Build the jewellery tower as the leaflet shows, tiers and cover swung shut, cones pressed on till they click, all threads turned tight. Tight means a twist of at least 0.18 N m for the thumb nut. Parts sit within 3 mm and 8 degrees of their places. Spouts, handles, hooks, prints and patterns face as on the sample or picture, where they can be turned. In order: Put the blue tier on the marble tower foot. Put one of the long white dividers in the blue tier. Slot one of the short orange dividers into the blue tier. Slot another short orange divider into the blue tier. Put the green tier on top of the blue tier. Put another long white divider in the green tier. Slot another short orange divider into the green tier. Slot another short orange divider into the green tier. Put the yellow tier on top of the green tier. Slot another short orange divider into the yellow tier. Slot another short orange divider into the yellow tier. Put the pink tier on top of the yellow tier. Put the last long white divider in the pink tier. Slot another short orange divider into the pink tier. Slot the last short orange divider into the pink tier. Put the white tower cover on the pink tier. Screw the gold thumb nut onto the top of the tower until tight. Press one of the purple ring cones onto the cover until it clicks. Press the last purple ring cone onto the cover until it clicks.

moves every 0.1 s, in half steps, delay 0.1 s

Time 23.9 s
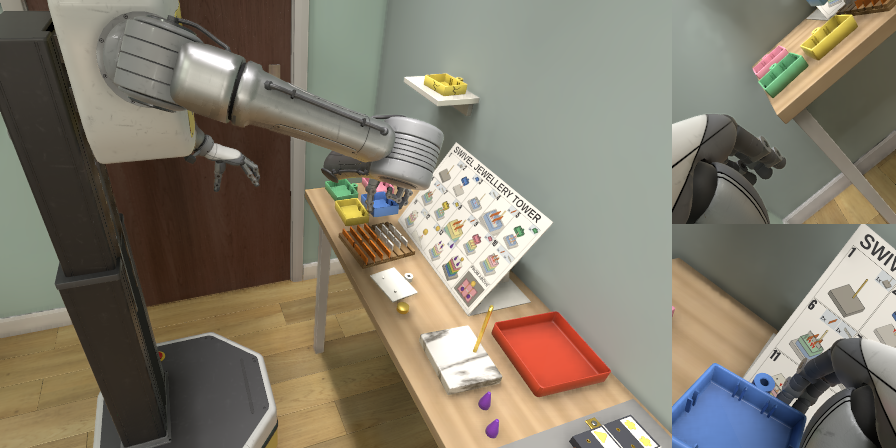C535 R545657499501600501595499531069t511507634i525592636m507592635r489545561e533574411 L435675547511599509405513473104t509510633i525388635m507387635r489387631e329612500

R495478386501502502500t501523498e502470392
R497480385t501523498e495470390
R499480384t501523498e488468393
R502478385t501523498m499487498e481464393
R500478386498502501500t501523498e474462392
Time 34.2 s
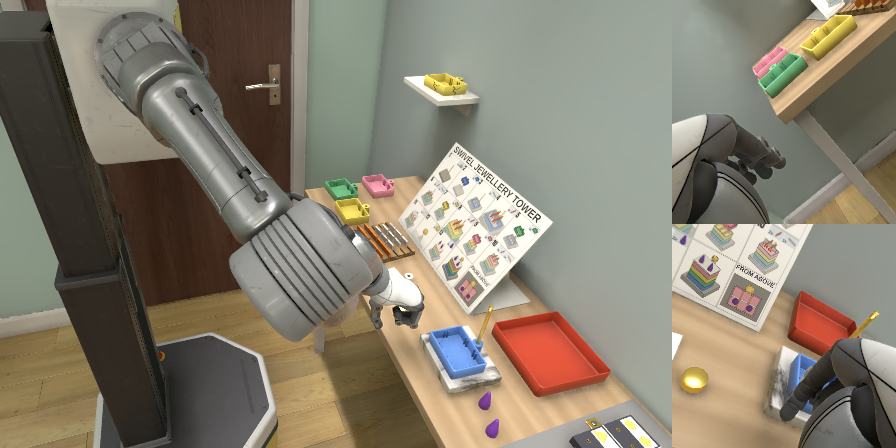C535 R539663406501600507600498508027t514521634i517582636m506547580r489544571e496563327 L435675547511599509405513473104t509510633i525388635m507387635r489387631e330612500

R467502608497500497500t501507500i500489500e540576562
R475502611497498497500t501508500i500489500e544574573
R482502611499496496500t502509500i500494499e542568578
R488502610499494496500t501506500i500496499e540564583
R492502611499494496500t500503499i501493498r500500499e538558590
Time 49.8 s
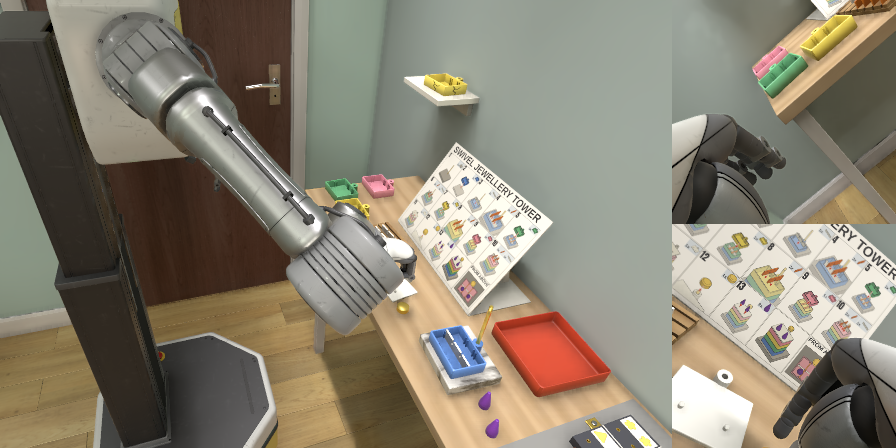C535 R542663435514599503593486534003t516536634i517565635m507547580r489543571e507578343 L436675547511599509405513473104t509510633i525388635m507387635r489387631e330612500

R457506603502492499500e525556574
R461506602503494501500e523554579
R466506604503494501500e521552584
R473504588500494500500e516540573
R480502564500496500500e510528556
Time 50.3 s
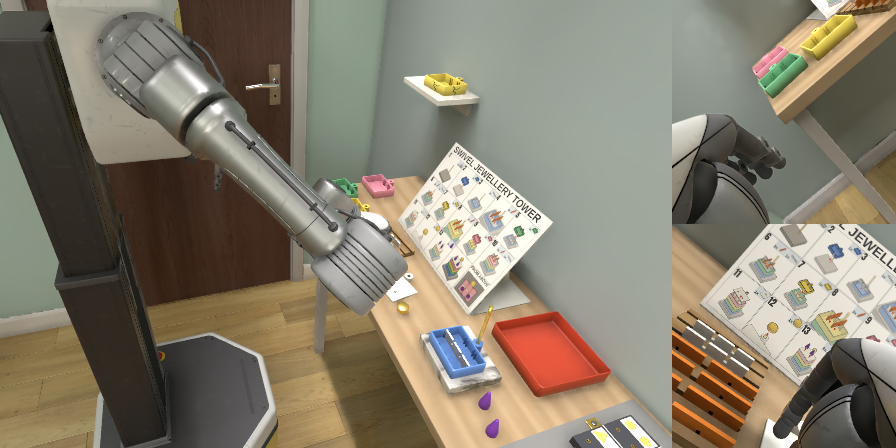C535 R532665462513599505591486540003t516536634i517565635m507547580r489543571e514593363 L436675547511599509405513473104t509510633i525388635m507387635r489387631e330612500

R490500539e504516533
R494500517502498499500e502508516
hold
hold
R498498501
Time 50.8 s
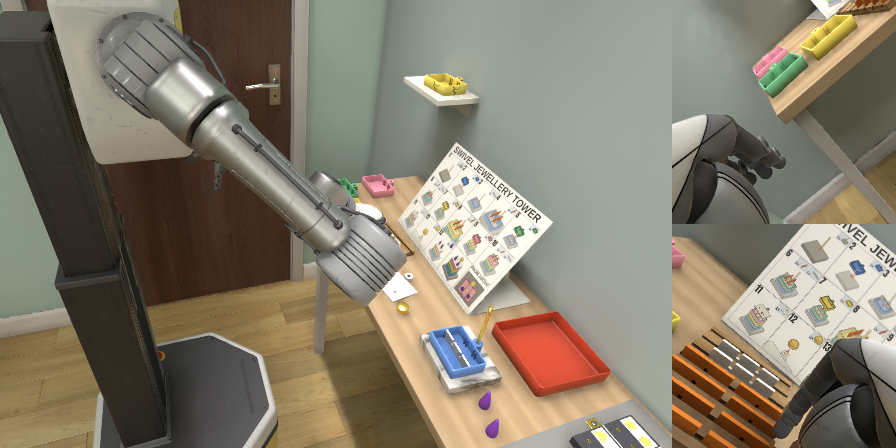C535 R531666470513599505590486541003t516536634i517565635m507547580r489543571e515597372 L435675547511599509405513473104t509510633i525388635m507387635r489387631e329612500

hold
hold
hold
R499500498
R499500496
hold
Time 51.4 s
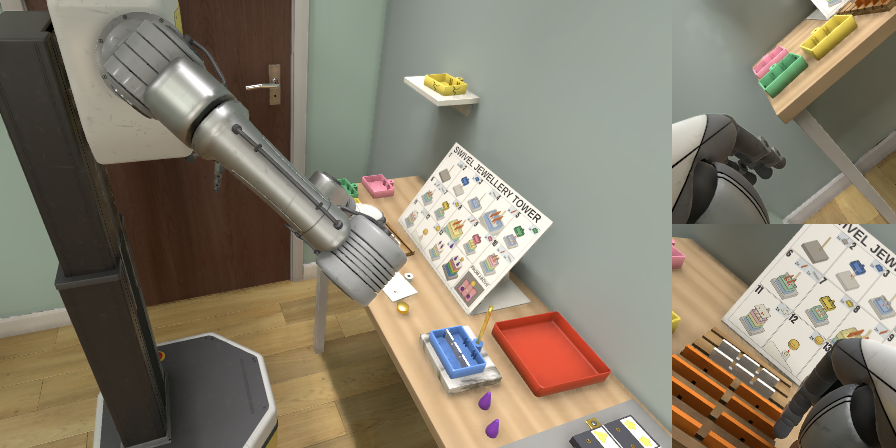C535 R531666470513599506590486541003t516536634i517565635m507547580r489543571e515597372 L435675547511599509405513473104t509510633i525388635m507387635r489387631e329612500

hold
R497500499
R496510500
R495520498
R495526498
R497528499
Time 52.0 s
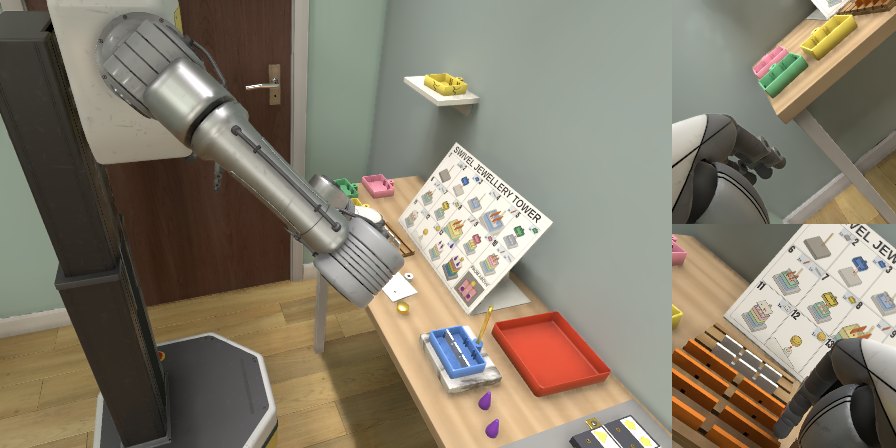C535 R530668469513599506590486542003t516536634i517565635m507547580r489543571e514599371 L435675547511599509405513473104t509510633i525388635m507387635r489387631e329612500

R497528499
R497524499
R497514499e500502504
hold
R498498501
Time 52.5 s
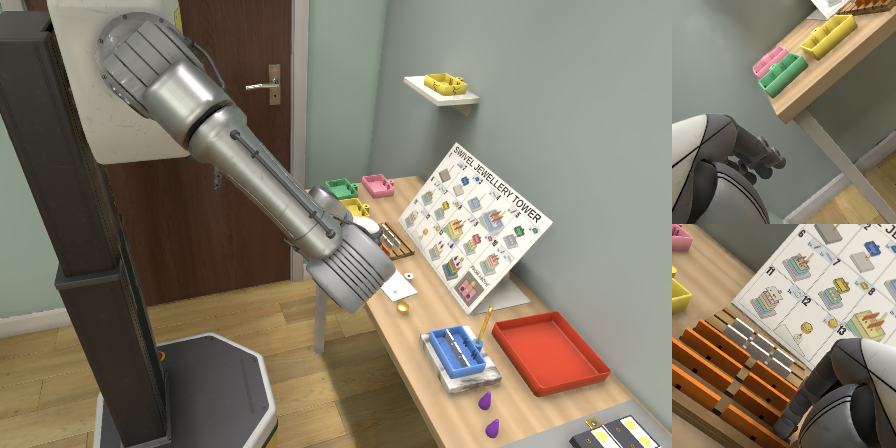C535 R530675469513599506590486541003t516536634i517565635m507547580r489543571e512602372 L435675547511599509405513473104t509510633i525388635m507387635r489387631e329612500

hold
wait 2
Rt500504500i500497500
Rt501505500i500496500
Rt501505500i501496500
Rt501505500i501495500
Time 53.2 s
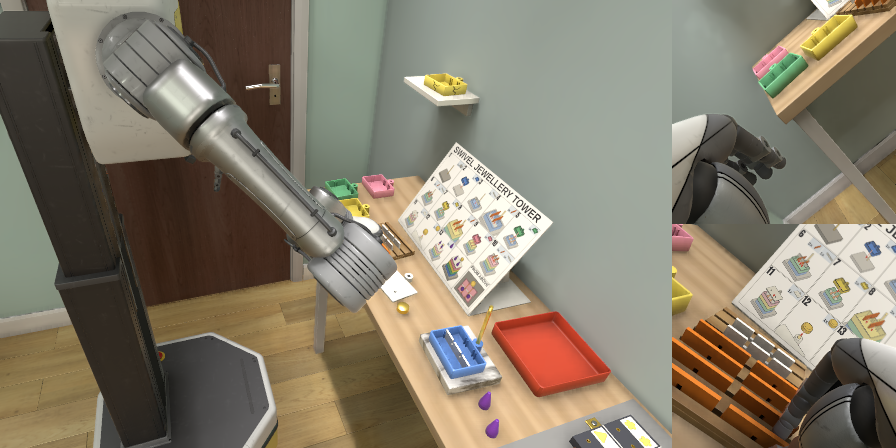C535 R530675469513599506590486541000t517540634i517562635m507547580r489543571e512601372 L435675547511599509405513473104t509510633i525388635m507387635r489387631e329612500

Rt501504500i501495500
Rt501504500i500495500
Rt501508497i501491497
Rt503525488i505475487m500500497r500501497
Rt505539477i508462475r500500497
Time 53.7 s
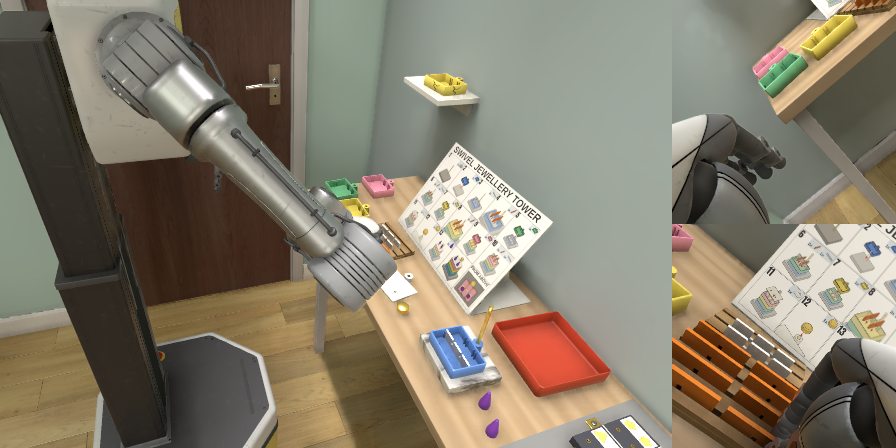C535 R530675469513599506590486541000t517543635i517559636m507547580r489543571e512601372 L435675547511599509405513473104t509510633i525388635m507387635r489387631e329612500

Rt506542475i509460473m500500496r500500497
R498490501t505541475m500500497r500500497
R498478501t505540476m500500497r500500497
R501460497500502500500t505540476m500500497r500500497
R501440493498504501500t505539477i509459473m500500497r500501497
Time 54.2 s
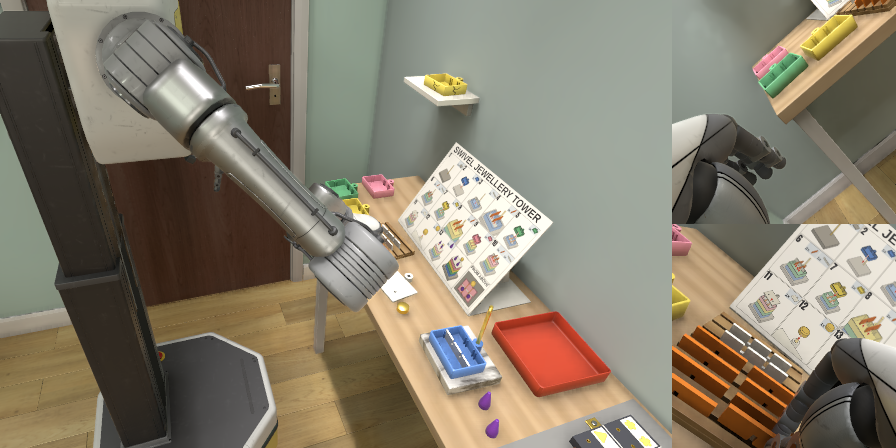C535 R530672469513599506590486541000t518546633i518558635m507547575r489544566e513601372 L435675547511599509405513473104t509510633i525388635m507387635r489387631e329612500

R508442482498512501500t505539477m500500497r500501497e513474489
R516466465499526498500t505539477m500500497r500501497e503486486
R524488452499534498500t505539477m500500497
R526496447497538499500t505539477m500500497r500501498
R526496447497538499500t505539477m500501498
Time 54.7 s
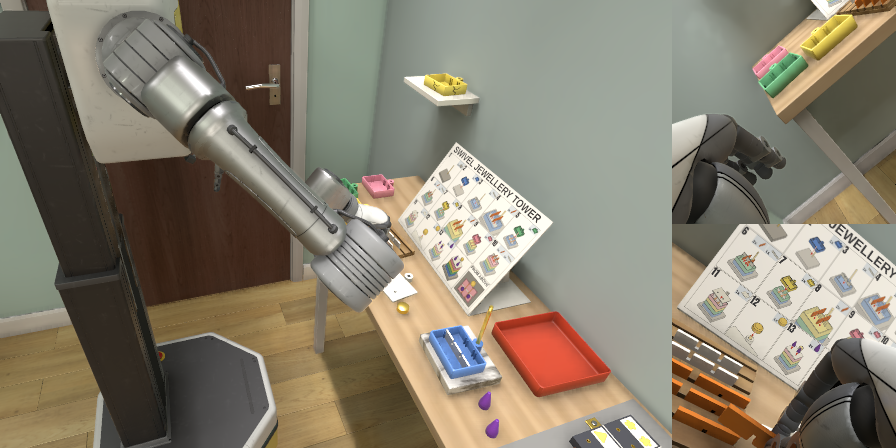C535 R534662461514599503596486523000t518545633i518558635m507547570r489545562e513597368 L435675547511599509405513473104t509510633i525388635m507387635r489387631e330612500

R526498447497538499500t505539477m500501498r500502499e491506488
R527498448497538499500t505539477e494504490
R527498448498538501500t505539477e493506492
R526498447497538499500t505539477e490506491
R526496447497536499500t505539477e491504493
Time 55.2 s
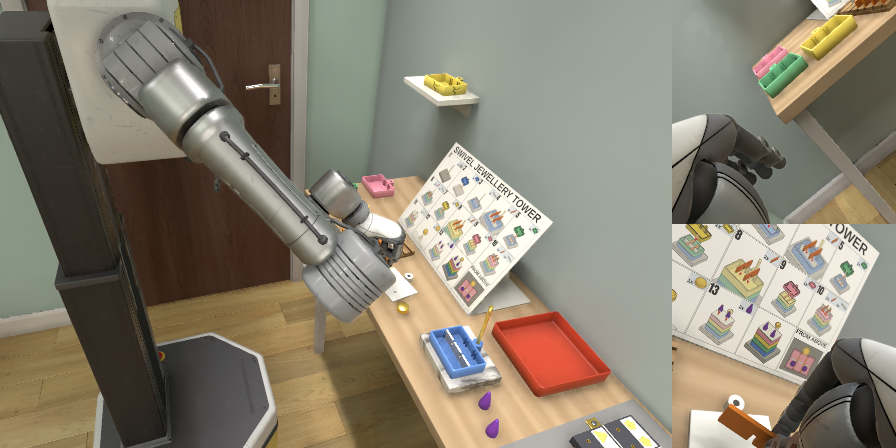C535 R542662446513599497598487488000t518545633i518558635m507548568r489547560e511599365 L436675547511599509405513473104t509510633i525388635m507387635r489387631e330612500

R527496448497536499500t505539477e493504494
R527498448498538501500t504539477e494506496
R527498448496538501500t504539477e494506496
R527496448496538500500t504539477e495504498
R525496449497538499500t504539477i509459472e495502498
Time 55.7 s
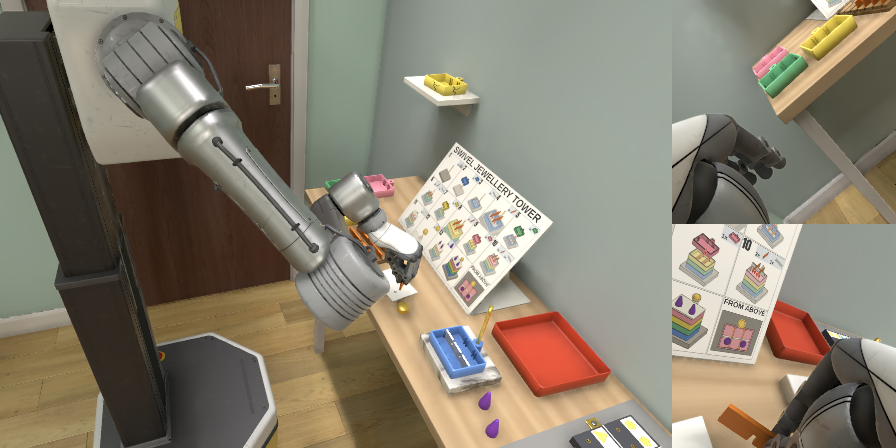C535 R549662432510599491589487456000t518545633i518558635m507548568r489547560e508600362 L436675547511599509405513473104t509510633i525388635m507387635r489387631e329612500

R525496449498536501500t504539477
R527496448498536501500t504539477
R528498446497538499500t504539477
R527498448497536499500t504539477
R527496448498536501500t504539477e503500501
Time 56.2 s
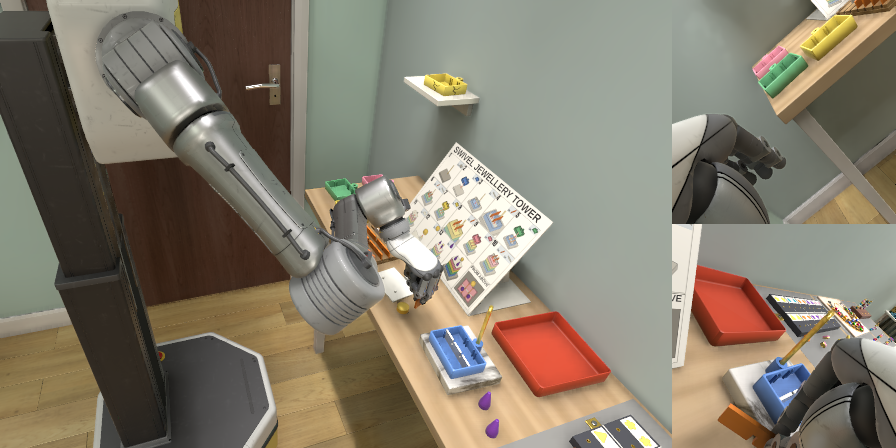C535 R556661417506599487569486429000t518545633i518558635m507548568r489547560e507600361 L435675547511599509405513473104t509510633i525388635m507387635r489387631e330612500

R527494448498538501500t504539477e505496502
R527496448498538501500t504539477
R527496448498536501500t504539477e506494504
R527496448498536501500t504539477e515482500
R523494454498532501500t504539477e522474500
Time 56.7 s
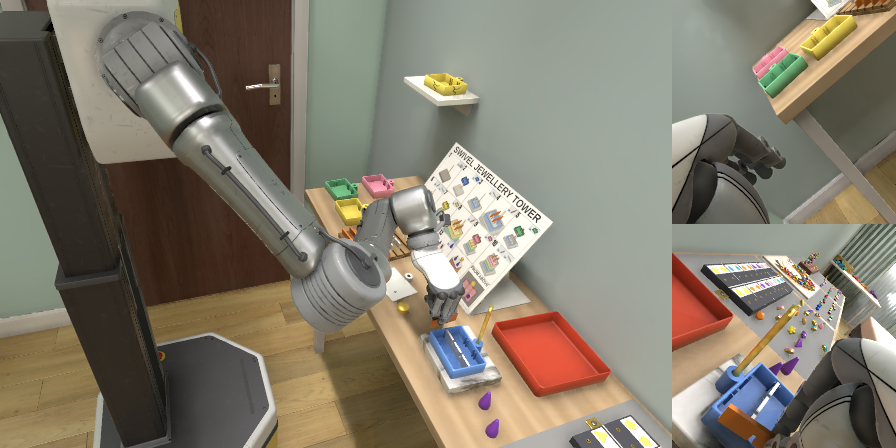C535 R564661403500599485541487410000t518545633i518558635m507548568r489547560e507600361 L435675547511599509405513473104t509510633i525388635m507387635r489387631e329612500

R515496466498522501500t504539477e517480500
R509496479498514501500t504539477e509488501
R503496490t504539477e505494502
R499498498500502500500t504539477
Rt504539477
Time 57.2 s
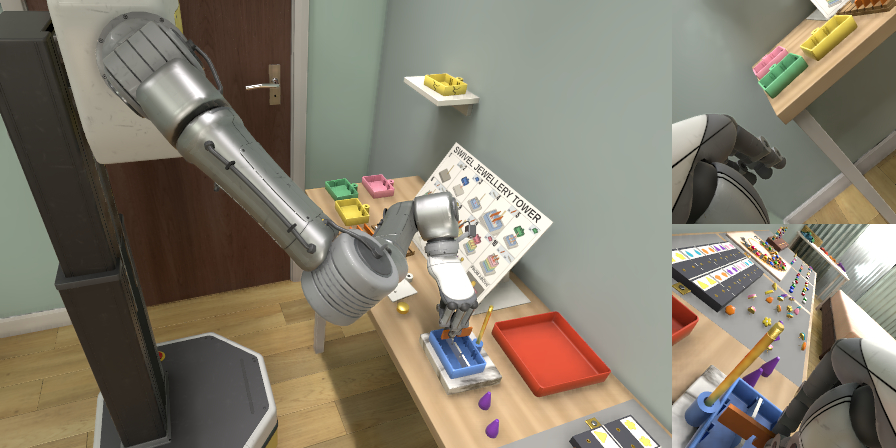C535 R567661397496599484526486405000t518545633i518558635m507548568r489547560e510596361 L436675547511599509405513473104t509510633i525388635m507387635r489387631e329612500

Rt504539477
Rt504539477
Rt504539477
Rt504539477
Rt504539477
R499496503t504539477
Rt504539477
Rt504539477
Rt504539477
Rt503539478
Rt503539478
R496504500502498499500t503539477
R496510500503498501500t503539477
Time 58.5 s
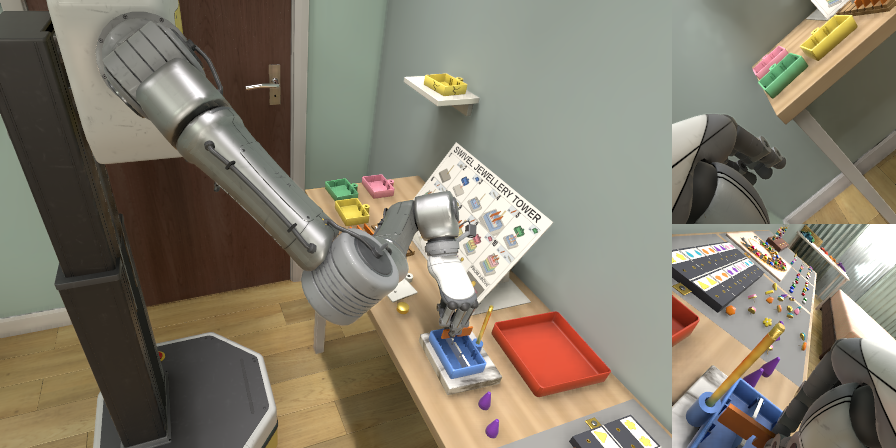C535 R567661397496599485526486405000t518545633i518558635m507548568r489547560e510596361 L436675547511599509405513473104t509510633i525388635m507387635r489387631e329612500

R497512499t503539477
R497510499t503539477
R498506501t503539477
R499504503t503539477i509458471
R500506500t503539477
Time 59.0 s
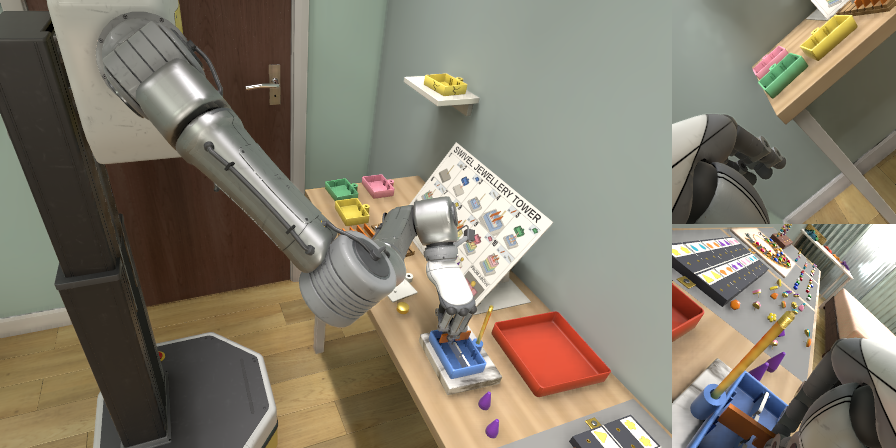C535 R567664397496599486527487405000t518545633i518558635m507548568r489547560e510597361 L436675547511599509405513473104t509510633i525388635m507387635r489387631e329612500

R498512501501500497500t503538477
R496518500501500493500t503538477
R494520500503500490500t503538477
R494518500503500490500t503538478
R494514500503500492500t503538478
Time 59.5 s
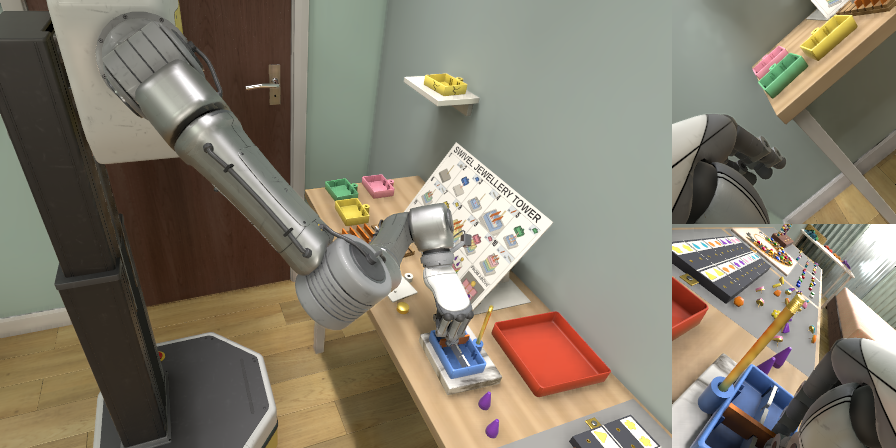C535 R567668397500599487527487404000t518546633i518558635m507548568r489547560e508599361 L436675547511599509405513473104t509510633i525388635m507387635r489387631e329612500

R496506501502500495500t503538478
R498500501t503538478
Rt503538478
Rt503538478
Rt502530485i507466480
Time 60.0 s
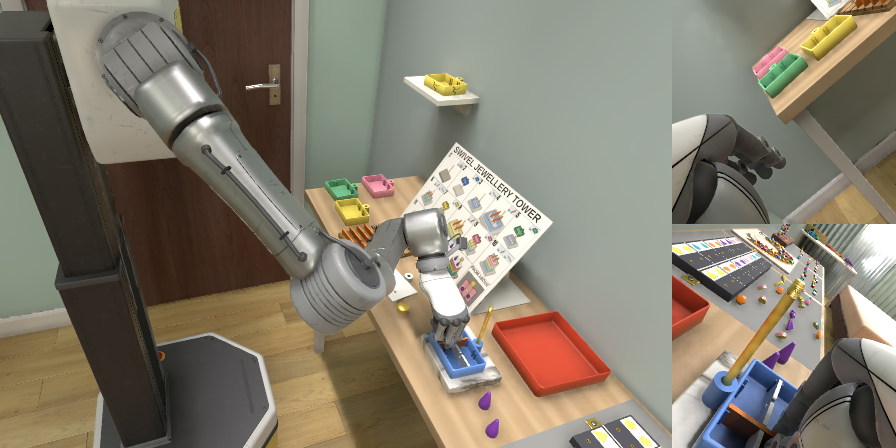C535 R567670397504599488526488404000t518546633i518559635m507548568r489547560e507600360 L435675547511599509405513473104t509510633i525388635m507387635r489387631e329612500

Rt500511496i502487495
Rt500499500i500501500
hold
Ri500501500
Rt500500499
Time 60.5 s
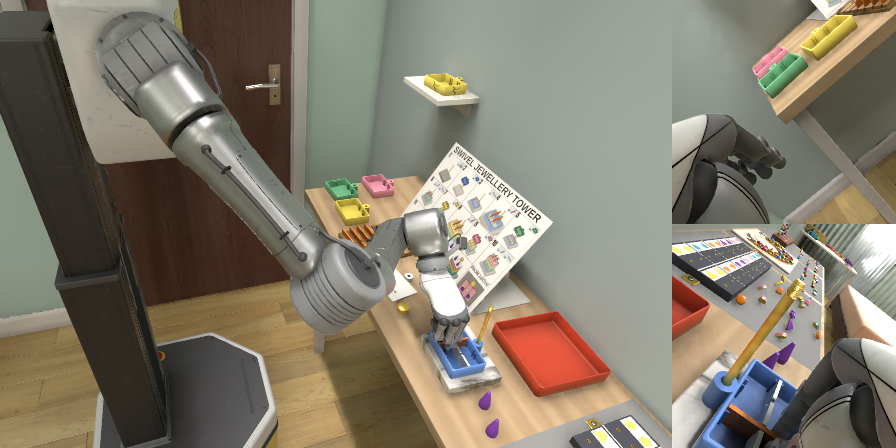C535 R567670397504599488526488404000t517543634i518561636m507548568r489547560e507600360 L436675547511599509405513473104t509510633i525388635m507387635r489387631e329612500

Rt500498499i500502499
Rt500496499i500504499
Rt499496500
Rt499496501m500500502r500499502
R498494501i499500501m500499505r500497506e506492500
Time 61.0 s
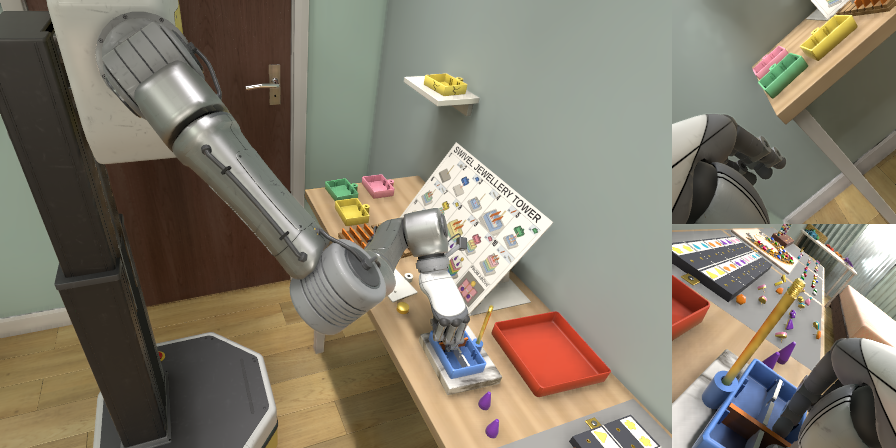C535 R567670397504599488526488404001t517540633i518565635m507548568r489547560e507600360 L436675547511599509405513473104t509510633i525388635m507387635r489387631e329612500

R498476501r500497507
R497456503500498500500t500499501m500499508r500498507
R485450523500488500500m500500505r500499505
R474456547498476501500m500501504
R466472561498466501500t500499500m500500502r500500502
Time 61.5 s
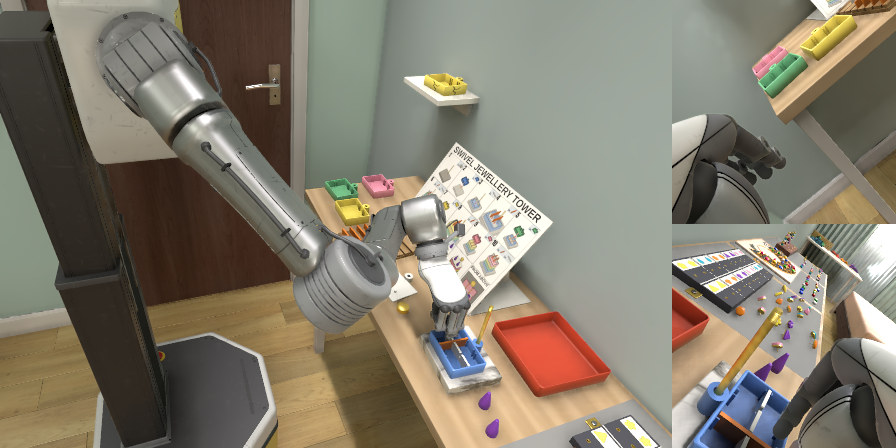C535 R565662400504599488532488406002t516537634i517564636m507547576r489543570e508597358 L436675547511599509405513473104t509510633i525388635m507387635r489387631e329612500

R464490566500462500500m499500502e507498508
R465500568500462500500m499500502e509500512
R465504568500462500500m500500502e507504517
R463506569500462500500e505506517
R462504567500462500500e507506517
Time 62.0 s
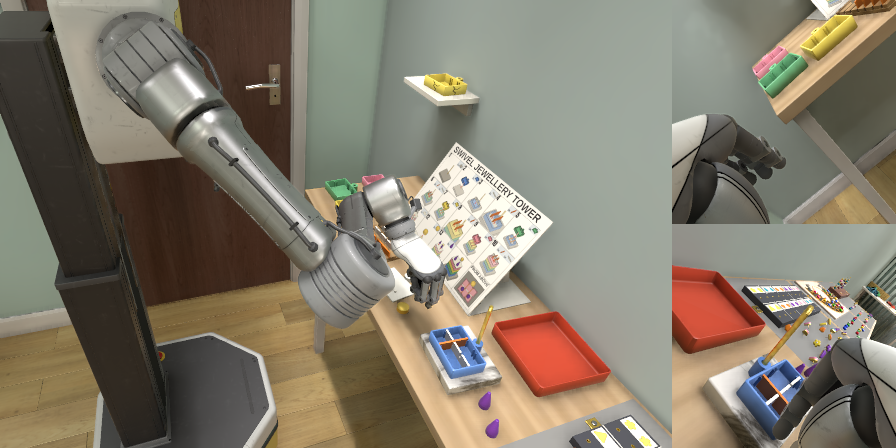C535 R556660418508599489562487423003t516536634i517564636m507547579r489544571e509597361 L436675547511599509405513473104t509510633i525388635m507387635r489387631e329612500

R464502566500464500500e507506519
R465504568503464501500e508506520
R465504568503462501500e509504522
R464504566500462500500e509504522
R464504566500462500500e510504526
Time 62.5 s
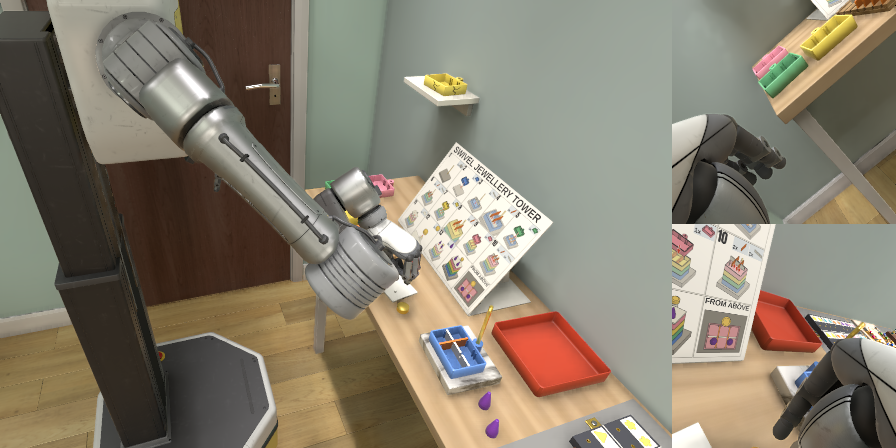C535 R547662436511599493585487449003t516536634i517564636m507547580r489544571e512598366 L436675547511599509405513473104t509510633i525388635m507387635r489387631e329612500

R464504566500462500500e510504524
R464504566502462499500e510502526
R465504568502462499500e511500528
R464504566501462502500e511500528
R464502566501462502500e512500530
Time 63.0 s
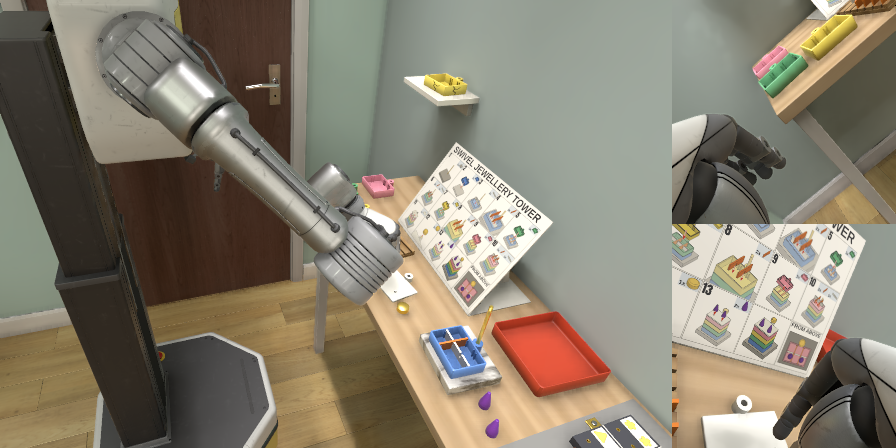C535 R538663454514599497597486481003t516536634i517564636m507547580r489544571e514599374 L435675547511599509405513473104t509510633i525388635m507387635r489387631e330612500

R466504565502462499500e512500530
R465504568502462499500e513498532
R464504566500462500500e511498532
R464504566501462502500e511496534
R467504563503464501500e513494533
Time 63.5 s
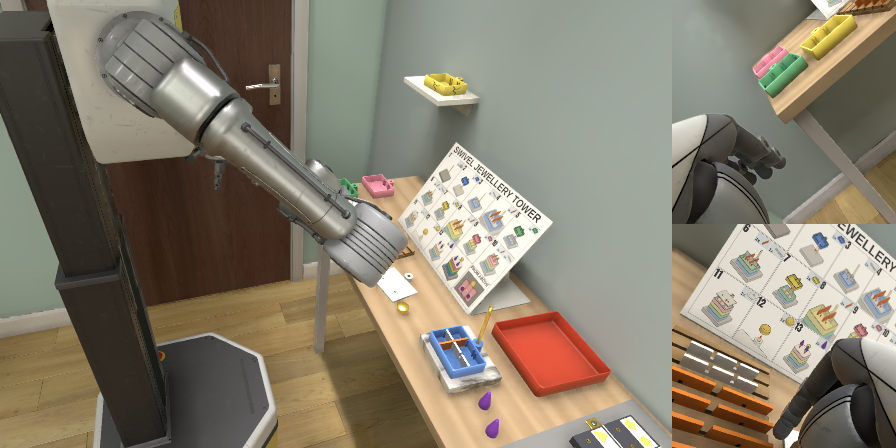C535 R529665473514599501598486516003t516536634i517564636m507547580r489544571e518599383 L435675547511599509405513473104t509510633i525388635m507387635r489387631e329612500

R468504560502466499500
R474502549500472500500
R481500533501480502500
R490498517503488501500
R494498507
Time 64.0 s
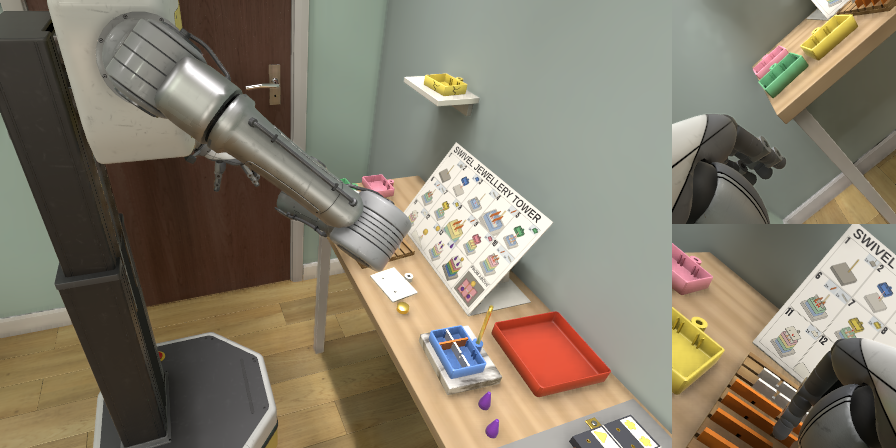C535 R523666486513599505591486540003t516536634i517564636m507547580r489544571e520599391 L435675548511599509405513473104t509510633i525388635m507387635r489387631e329612500

hold
R497500499500500500500
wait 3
R499498498
R501498497
hold
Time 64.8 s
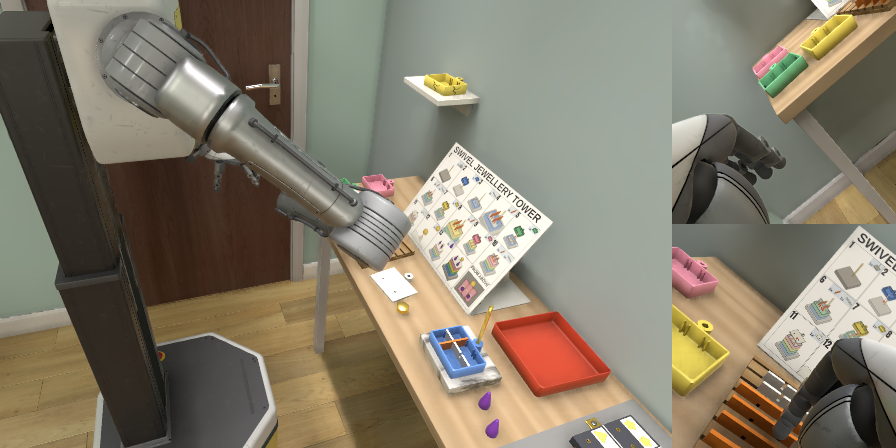C535 R522666486513599506590486541003t516536634i517564636m507547580r489544571e520599391 L435675547511599509405513473104t509510633i525388635m507387635r489387631e329612500

R499498498
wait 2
R497510497
R495520498e496506501
R495528498e495508504
R497528499
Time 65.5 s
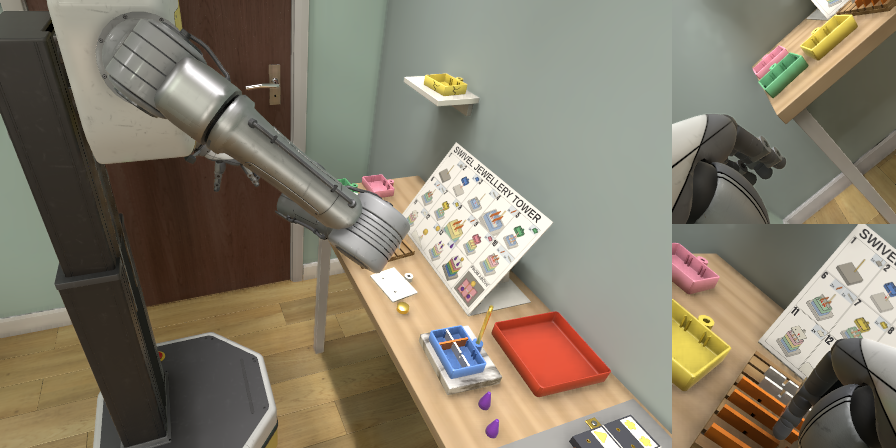C535 R522668486513599505590486541003t516536634i517564636m507547580r489544571e520599391 L435675547511599509405513473104t509510633i525388635m507387635r489387631e329612500

R499528498
R497524499
R497514499
hold
hold
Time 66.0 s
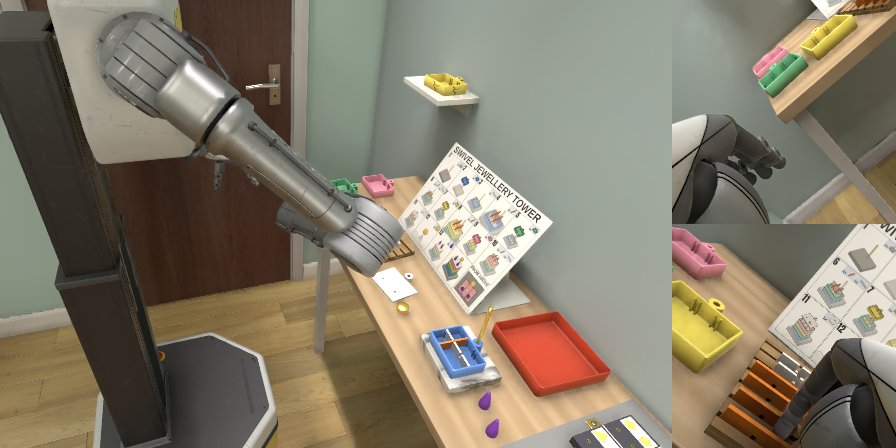C535 R522675486513599505590486541003t516536634i517564636m507547580r489544571e518602392 L435675547511599509405513473104t509510633i525388635m507387635r489387631e329612500

Rt500502500i500498500
Rt501505500i501495500
Ri501494500
Rt501504500i501494500
Rt501504500i501495500
Rt501504500i500499499
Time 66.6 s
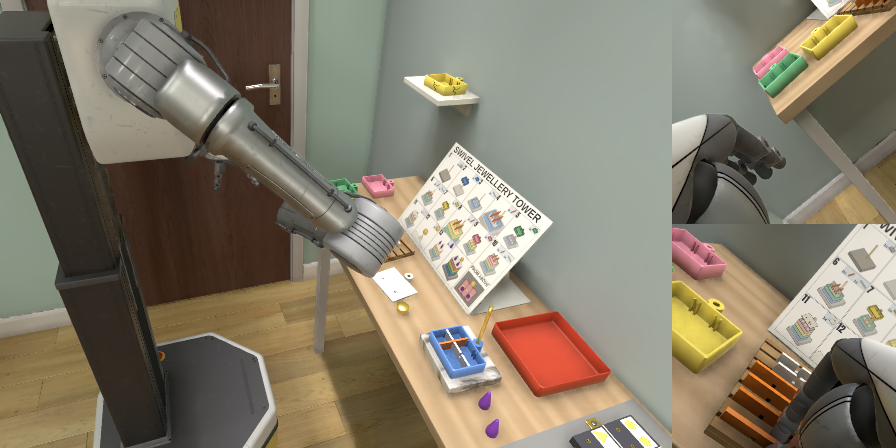C535 R522675486513599506590486541000t517541634i518559636m507547580r489544571e518602392 L435675547511599509405513473104t509510633i525388635m507387635r489387631e329612500

Rt502515494i503483493m500500499r500500499
Rt503530485i506467482m500500496r500500497
R499498498t506543474i509458471
R498484501t506543474i508461472m500500497r500500497
R499468498t506543475i509458472m500500497r500500497
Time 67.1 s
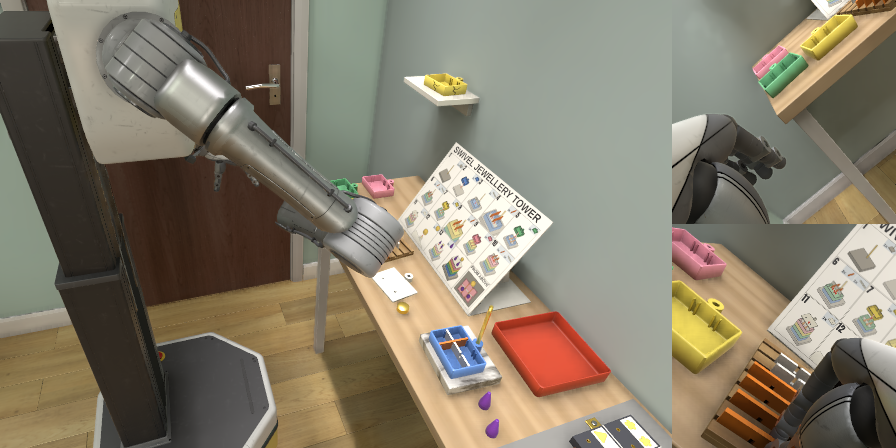C535 R522674486513599505590486541000t517543634i518556636m507547576r489544568e518602391 L435675547511599509405513473104t509510633i525388635m507387635r489387631e329612500

R505450485500506500500t506541476m500500497r500500497e513478490
R512442471500516500500t505539477i510455470m500500497r500500497e514474481
R523454450500526500500t505538478m500500497r500501497e504484473
R532476434497534499500t505538478m500500497r500501497e496494463
R535490426497540499500t505538478m500500497r500501497e489502461
